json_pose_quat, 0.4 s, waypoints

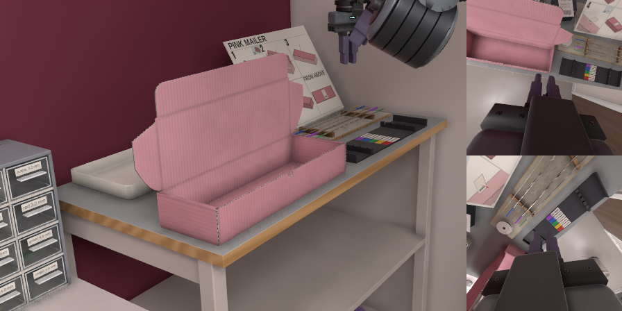R 599 -313 215, 0 0 -100, -62 -78 0, 13. L 425 -12 312, 55 -2 -84, -4 -100 0, 14. Base. Camera -98 1099 464, 58 -75 -31, -80 -60 -5
{"right": {"position": [0.599, -0.313, 0.215], "rotation": [0.001, 0.944, -0.329, 0.000], "gripper": 0.013}, "left": {"position": [0.425, -0.012, 0.312], "rotation": [0.005, 0.958, -0.018, 0.287], "gripper": 0.014}, "base": [0.000, 0.000, 0.000]}

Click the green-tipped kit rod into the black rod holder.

{"right": {"position": [0.608, -0.342, 0.219], "rotation": [0.000, 0.852, -0.524, -0.001]}, "left": {"position": [0.423, -0.017, 0.317], "rotation": [0.006, 0.955, -0.019, 0.295]}}
